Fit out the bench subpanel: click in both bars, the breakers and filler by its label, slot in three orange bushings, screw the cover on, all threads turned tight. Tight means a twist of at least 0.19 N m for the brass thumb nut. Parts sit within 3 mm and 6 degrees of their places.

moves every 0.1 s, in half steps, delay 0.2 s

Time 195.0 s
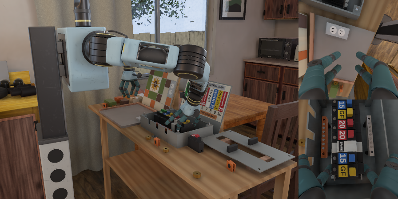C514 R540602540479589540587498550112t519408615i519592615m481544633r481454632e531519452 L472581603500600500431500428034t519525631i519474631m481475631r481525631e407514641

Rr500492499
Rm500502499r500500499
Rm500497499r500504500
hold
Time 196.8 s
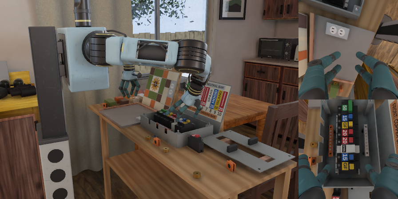C514 R540590539476589539586500552112t519408615i519592615m481551631r481448631e531514449 L472581603500600500431500428034t519525631i519474631m481475631r481525631e407514641

Rm500491500r500509500
Rm500483501r500517501
Rm500483500r500517500
Rm500488500r500512500
hold
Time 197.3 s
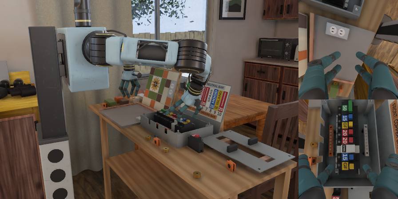C514 R540590539476589539586500552112t519408615i519592615m481539632r481461632e531514449 L472581603500600500431500428034t519525631i519474631m481475631r481525631e407514640

hold
hold
Rr500501500
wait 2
R499514498
R499526498
R499532498
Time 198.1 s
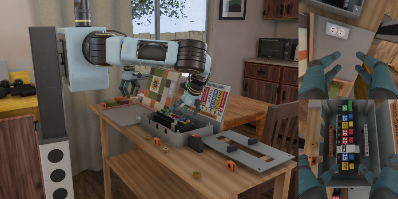C514 R540590539476589539586500552112t519408615i519592615m481534631r481467631e531515449 L472581603500600500431500428034t519525631i519474631m481475631r481525631e407514640

R499530498
R499524498
R497522500
R497522500
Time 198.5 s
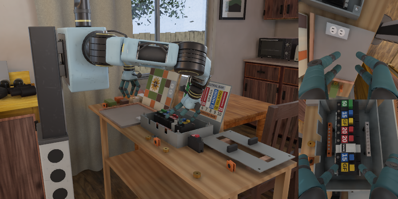C514 R540595539476589539586501552112t519408615i519592615m481534631r481467631e531517451 L472581603500600500431500428034t519525631i519474631m481475631r481525631e407514640

R499522498
R498526497m500499500r500502500
R499530498m500498500
Rr500503500
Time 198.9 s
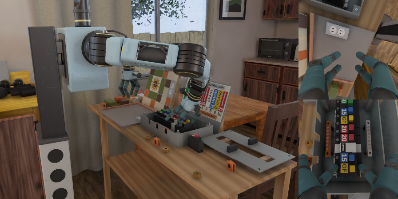C514 R540597539477589539586500552112t519408615i519592615m481533631r481466631e531518451 L472581603500600500431500428034t519525631i519474631m481475631r481525631e407514641

R500526497m500497501r500504501
R498516497m500498502r500506502
R498506497m500498503r500508503
R498496497
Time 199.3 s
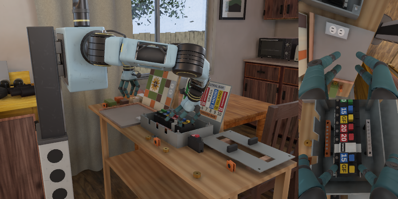C514 R540597539477590538586500552112t519408615i519592615m481533630r481466630e531518452 L471581603500600500431500428034t519525631i519474631m481475631r481525631e407514641

R499488498
R499488498m500499498r500501498
Rm500501497r500495497
Rm500501498r500493497
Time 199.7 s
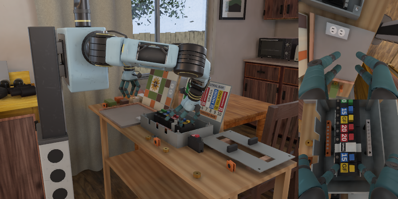C514 R540596539476589538586501552112t519408615i519592615m481532633r481470633e531518451 L472581603500600500431500428034t519525631i519474631m481475631r481525631e407514641

Rr500496498
Rr500500499
Rr500502501
Lt500510500i500490500m500495500r500505500
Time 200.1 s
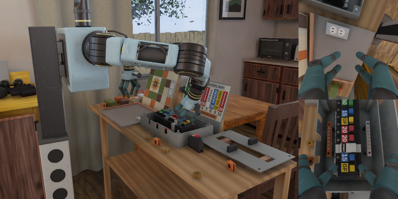C514 R540595539476589539586500552112t519408615i519592615m481533631r481465630e531517450 L472581603500600500431500428034t519525631i519474631m481475631r481525631e407514640

Lt500527500i500481501
Lt500526501i500481500m500496500r500504500
Rr500501500 Lt500527498i500481499
Lt500528493i500480497
